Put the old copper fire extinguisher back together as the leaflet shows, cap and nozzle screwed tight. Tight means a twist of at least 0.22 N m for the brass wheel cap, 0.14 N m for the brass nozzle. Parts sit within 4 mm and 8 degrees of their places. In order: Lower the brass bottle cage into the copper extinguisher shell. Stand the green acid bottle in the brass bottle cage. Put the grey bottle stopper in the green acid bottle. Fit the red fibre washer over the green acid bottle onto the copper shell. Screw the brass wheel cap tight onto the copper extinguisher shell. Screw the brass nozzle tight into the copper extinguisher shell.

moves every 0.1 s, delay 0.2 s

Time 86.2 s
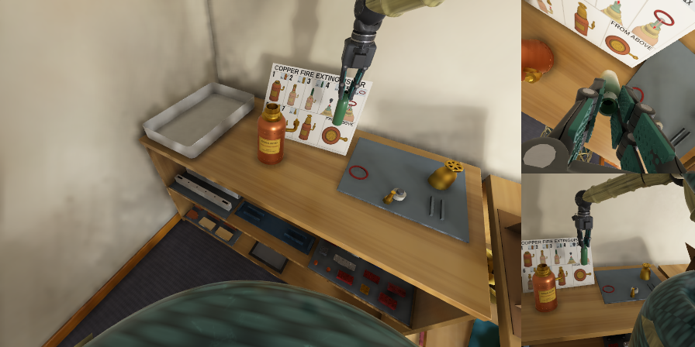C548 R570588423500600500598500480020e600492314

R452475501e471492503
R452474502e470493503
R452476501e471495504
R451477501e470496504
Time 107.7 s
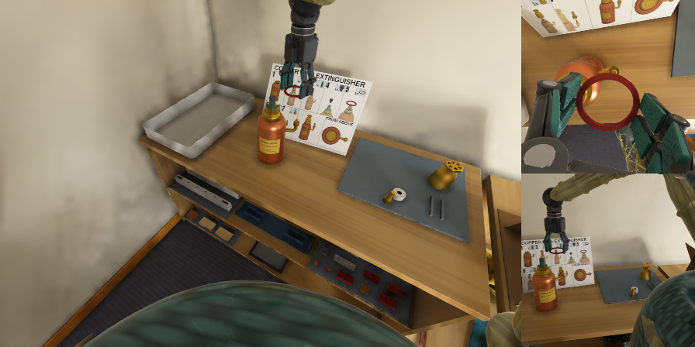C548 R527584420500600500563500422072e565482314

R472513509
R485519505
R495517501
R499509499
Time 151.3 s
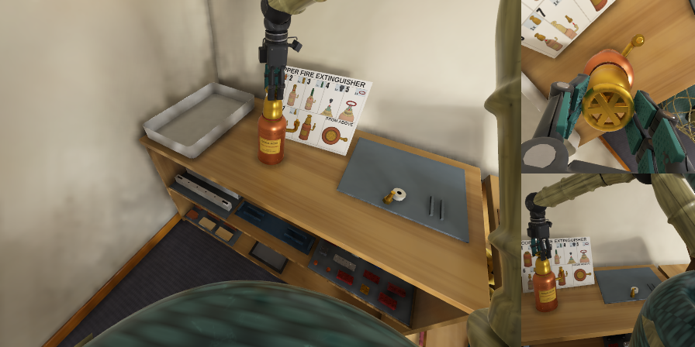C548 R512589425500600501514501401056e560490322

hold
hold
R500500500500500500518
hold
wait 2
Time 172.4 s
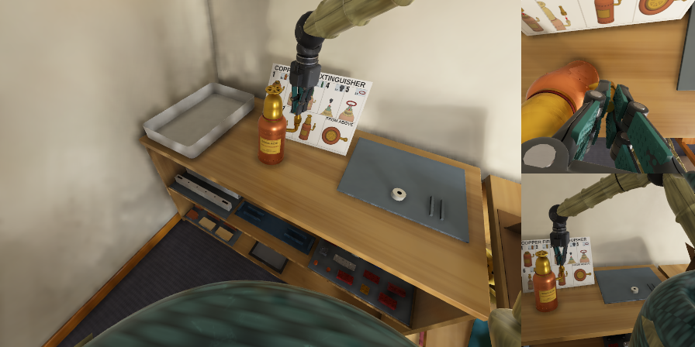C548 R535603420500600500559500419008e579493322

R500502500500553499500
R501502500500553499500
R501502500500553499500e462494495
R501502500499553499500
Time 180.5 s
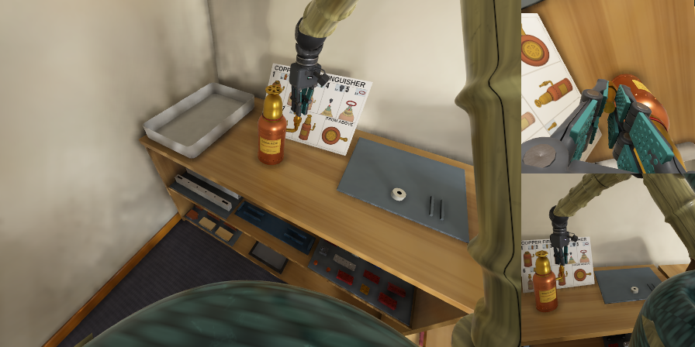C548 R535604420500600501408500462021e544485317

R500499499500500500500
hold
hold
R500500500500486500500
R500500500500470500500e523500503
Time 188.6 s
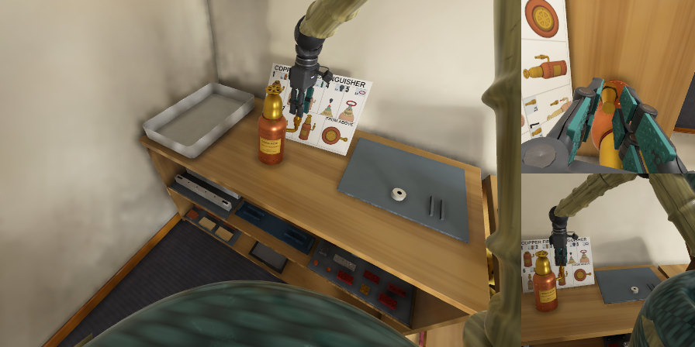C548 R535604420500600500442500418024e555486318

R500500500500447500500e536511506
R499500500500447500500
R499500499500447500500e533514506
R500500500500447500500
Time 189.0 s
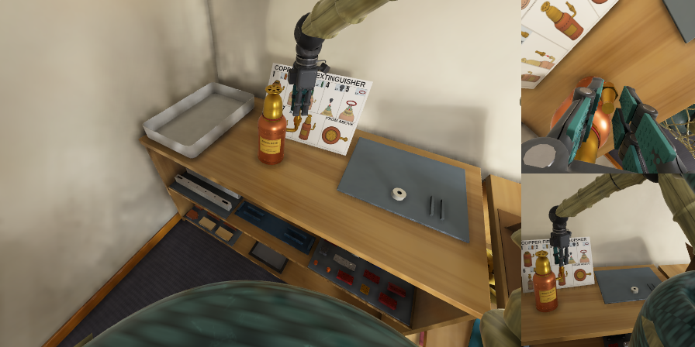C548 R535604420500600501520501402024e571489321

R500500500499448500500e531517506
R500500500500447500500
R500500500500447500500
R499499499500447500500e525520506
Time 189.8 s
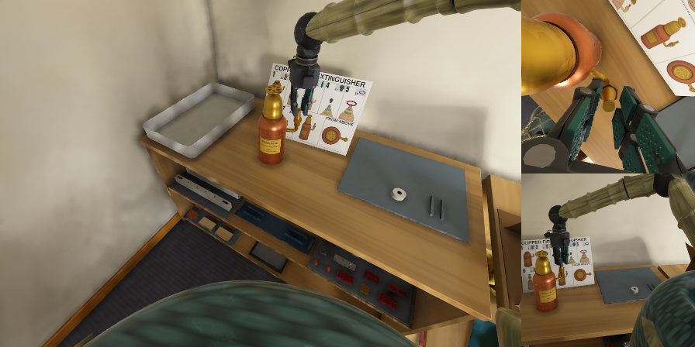C548 R535604420500600501597499523024e596504326

R500500500500447500500e517520505
R500500500500447500500
R499500500500447500500e514519505
R500499500500447500500
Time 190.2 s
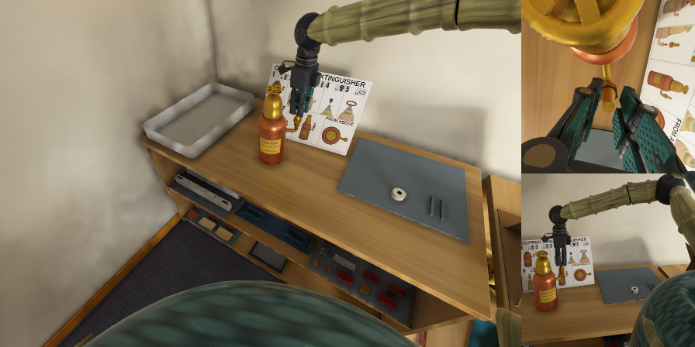C548 R535604420500600501550499587024e604512328

R500500500500447500500e512518504
R499500500500447500500
R499501500500448500500e509517504
R499500500500456500500
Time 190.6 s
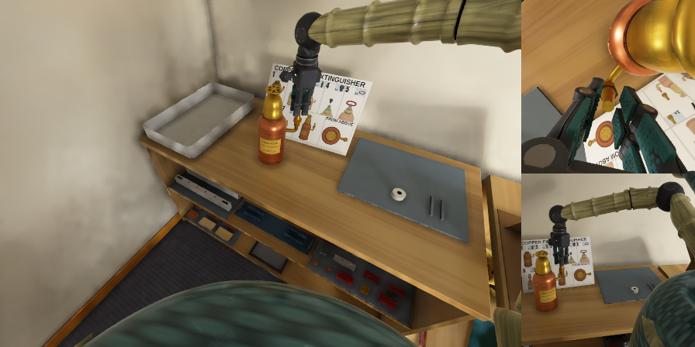C548 R535604420500600500472500596024e609520329

R500500499500465500476e506511502
R500499499500479500500
R500500500500492500500
R500500500500498500500
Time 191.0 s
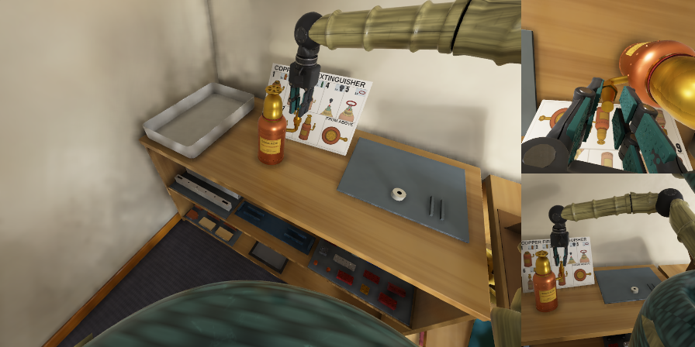C548 R535604420500600500419500558023e613526331

hold
hold
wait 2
R499500500500515500500
R499500500500531500500e496492499
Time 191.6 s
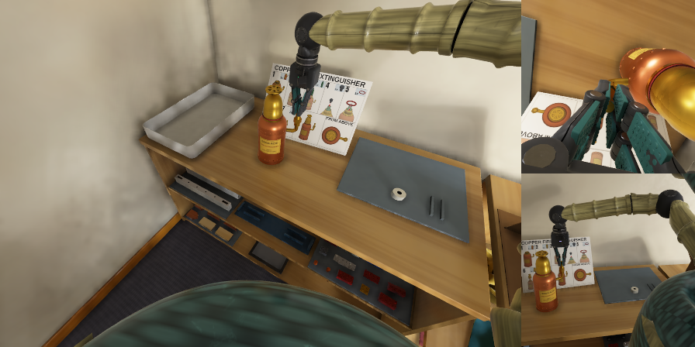C548 R535604420500600500414500552008e613527331

R499500500500542500500
R500500500500549500500e492486497
R499500500500552499500
R499500500500554499500e488483497
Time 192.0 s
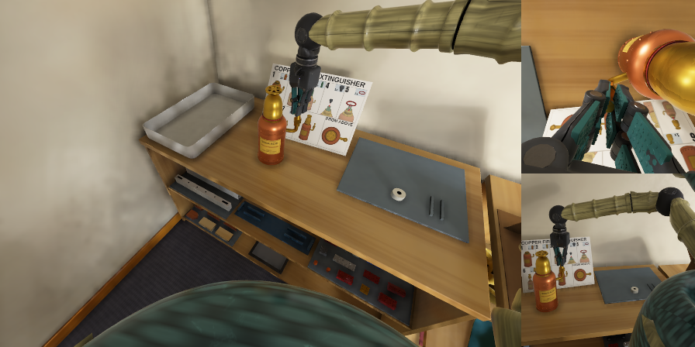C548 R535604420500600500441500581008e611523330

R499500500500555500500
R500500500500555500500e487482496
R500500500500555500500
R500500500499555500500e483482496
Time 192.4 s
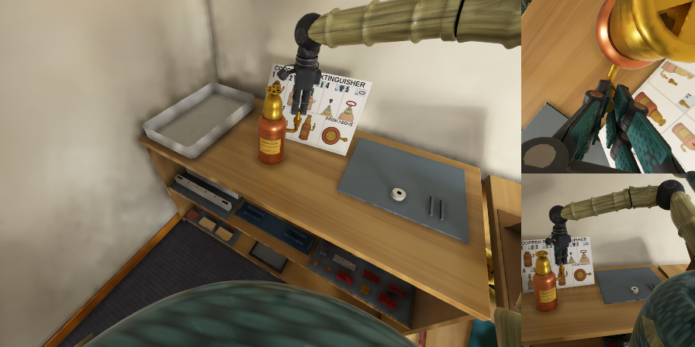C548 R535604420500600500518500598008e607516329

R499500500499554500500
R499500500500555499500e480482496
R500501500500554499500
R500501500499554500500
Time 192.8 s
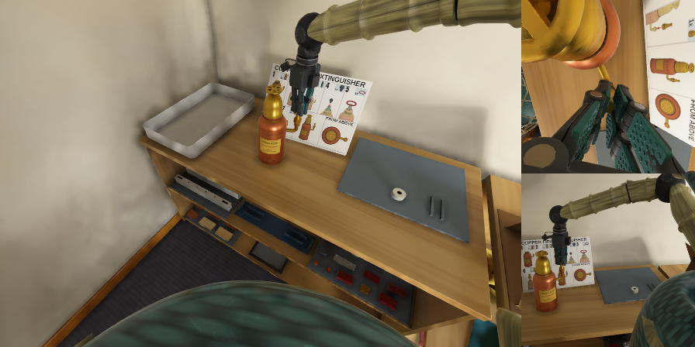C548 R535604420499600500585500553008e600507326

R500501500499555500500e475481495
R500501500500555499500e474482495
R500501500500554499500
R500501500499554499500e469484495
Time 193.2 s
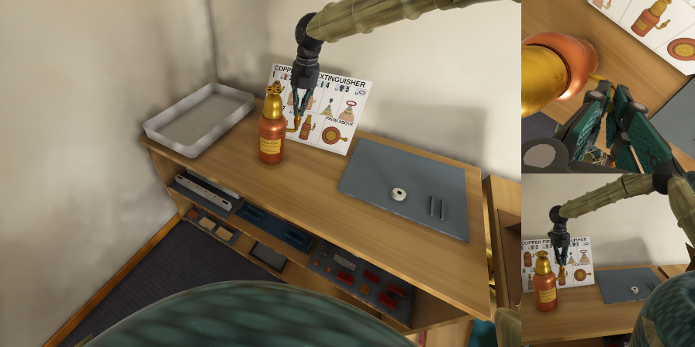C548 R535604420499600500597501474008e590499324

R500501500499555499500
R500501500500554499500e467485495
R500501500500547499500
R500501500500539499500
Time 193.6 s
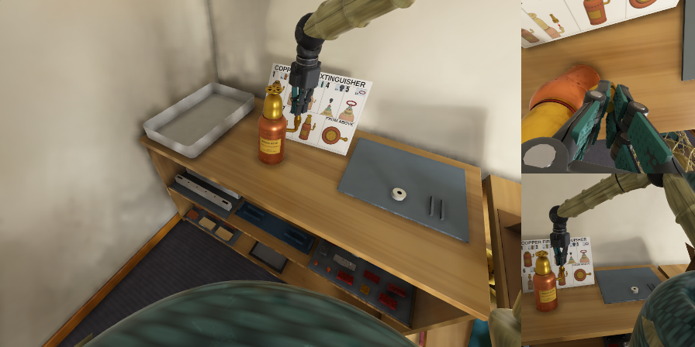C548 R535604420499600500546500411008e578492322

R500501500500527499500
R500501500500516499500
R500501500500512500500
R500501500500511500500e495500500
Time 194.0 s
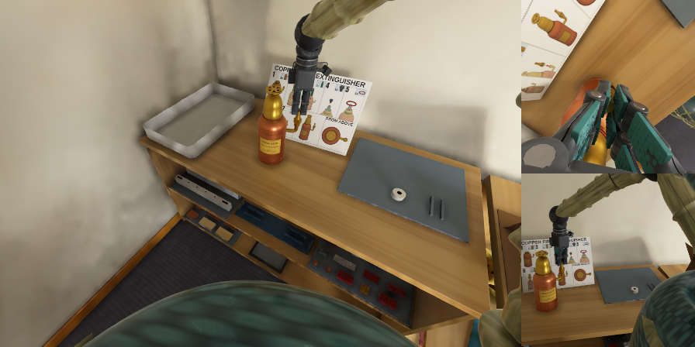C548 R535604420500600501489501401008e567488320

R500501500500510499500
R500501500500510500500
R500501500500511500500
R500501500500511500500
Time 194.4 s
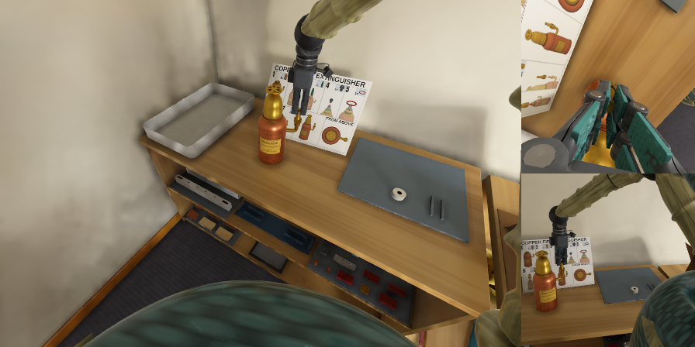C548 R535604420500600501472501404008e563487319

R500501500500508500500
R500501500500505500500
R500501500500504500500
R500501500500504500500
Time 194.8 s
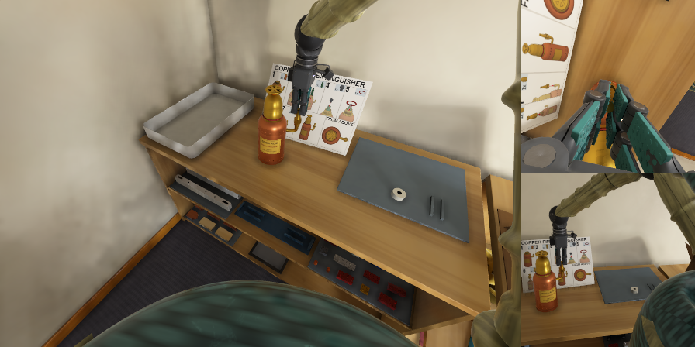C548 R535604420500600501458501409008e560486319

R500501500500503500500
R500501500499503500500
R500501500499504500500
R500501500500504500500
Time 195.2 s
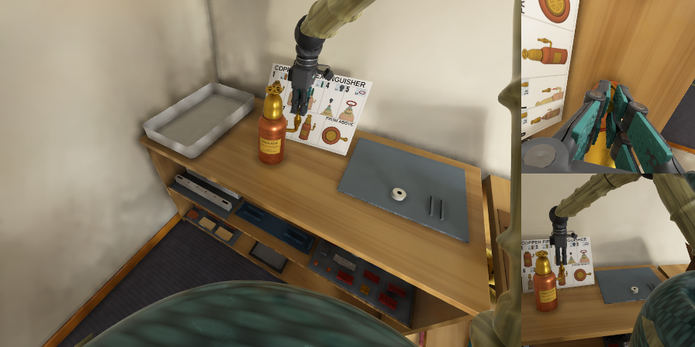C548 R535604420500600501453501412008e559486319

R500501500500503499500
R500501500500503499500
R500501500500504500500
R501501500500504500500e502500501
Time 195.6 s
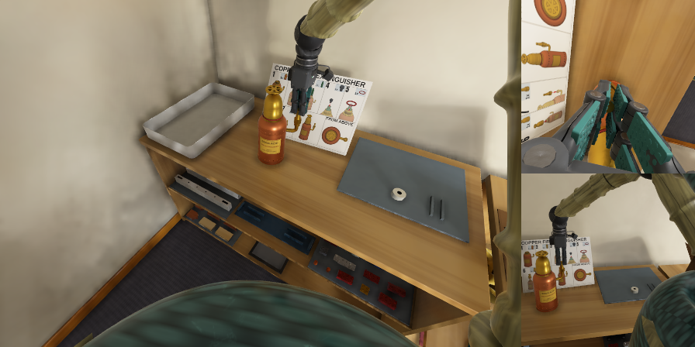C548 R535604420500600500448500415008e557486319

R501501500500504500500
R500500500500500500500
hold
hold
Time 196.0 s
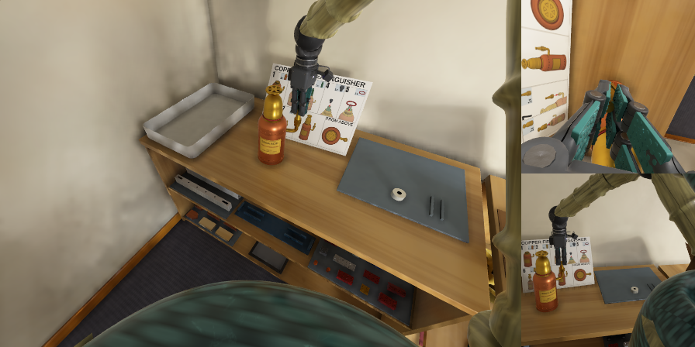C548 R535604420500600500443500418008e557486319

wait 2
R500500500500500500500
R500500500500503500500
R500500500500508500500
R500500500500510500500
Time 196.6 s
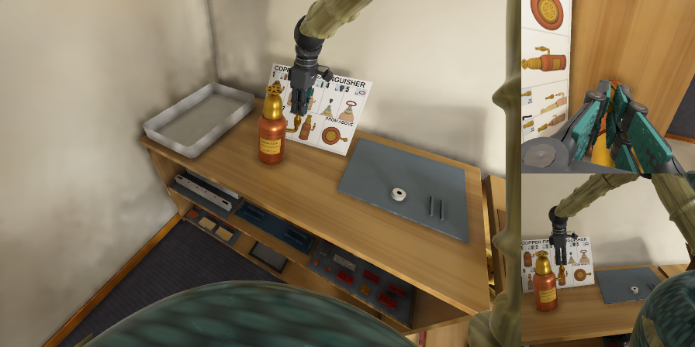C548 R535604420500600500443500418008e557486319

R500500500500509500500
R500500500500506500500
hold
hold
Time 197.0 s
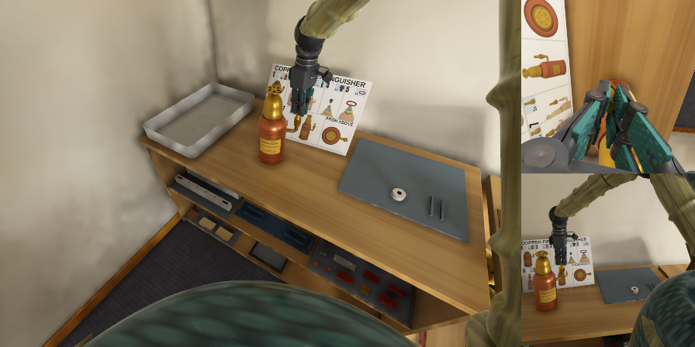C548 R535604420500600500434500425008e555486318

R500500500500501500516
hold
hold
hold
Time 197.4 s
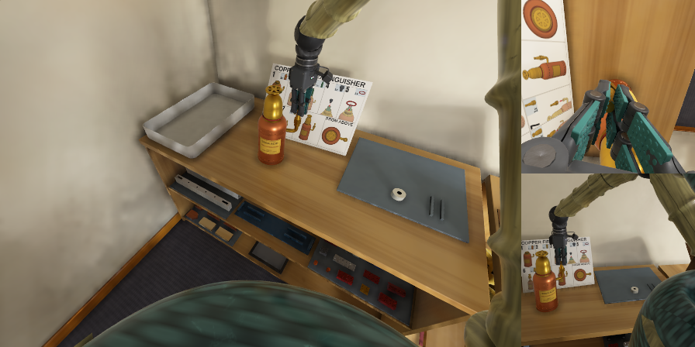C548 R535604420500600500433500426014e555486318

R500498500
R500490500
R501479498500500500512
R505469493
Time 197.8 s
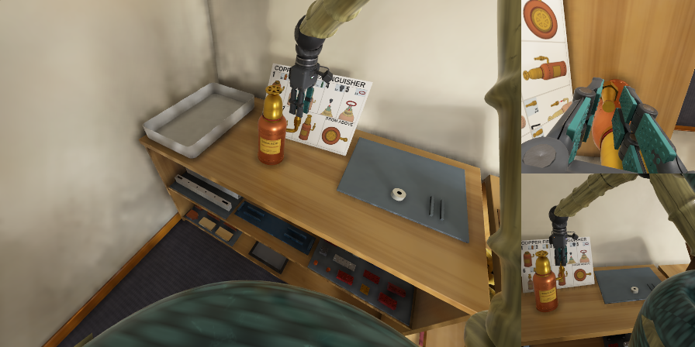C548 R535604420500600500432500426024e554486318

R510462487500500500514e508480479
R514458483e512477474
R516456481500500500510e512477472
R516458481e511479473
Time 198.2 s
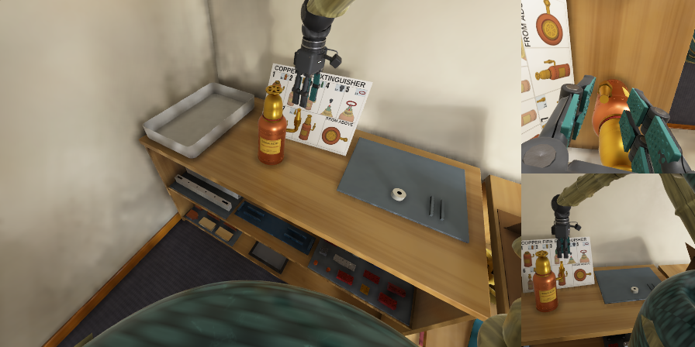C548 R538589416500600500432500426044e556479312

R514463483499500500508e510482475
R511474487e508488483
R508486491
R504494496
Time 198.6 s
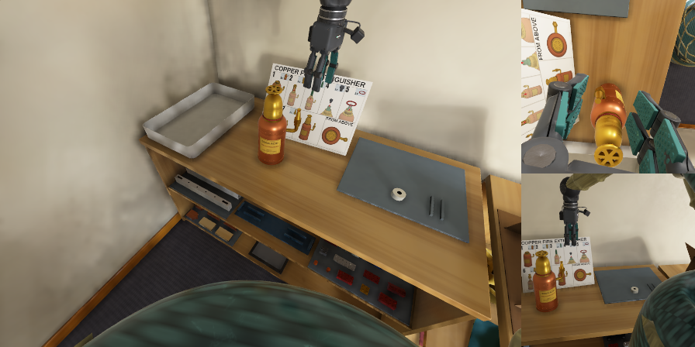C548 R545572409500600501432500426060e561470300

hold
hold
hold
hold
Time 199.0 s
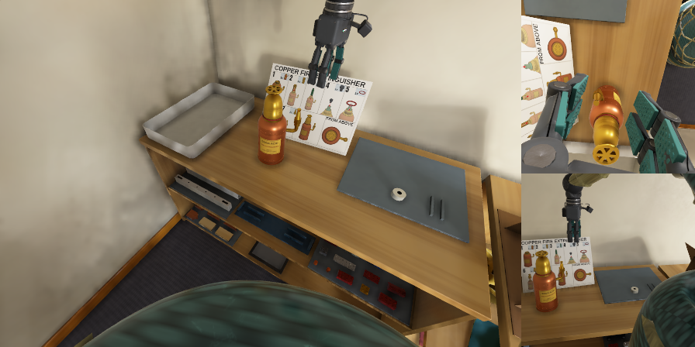C548 R547570407500600500432500426060e563468297

hold
hold
hold
hold
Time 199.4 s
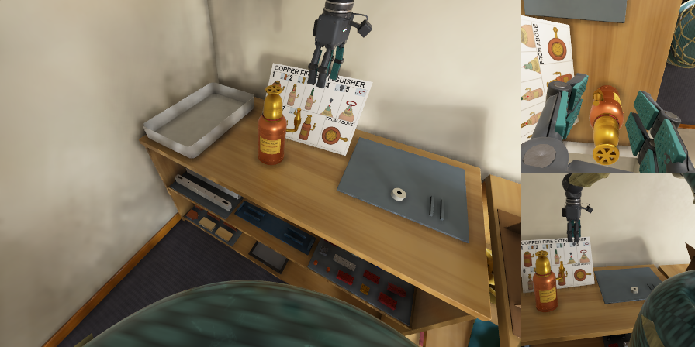C548 R547570407500600500432500426060e562468297

hold
hold
hold
hold
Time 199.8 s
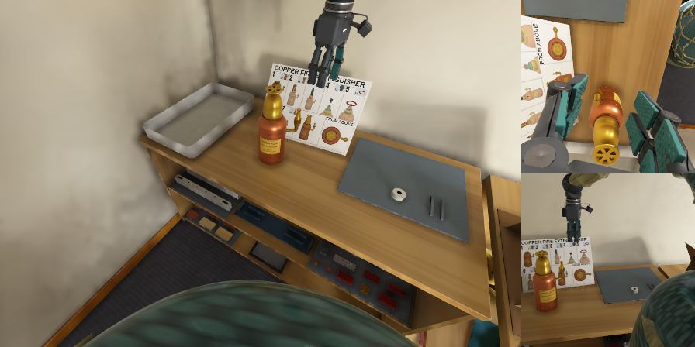C548 R547570407500600500432500426060e562468297

done
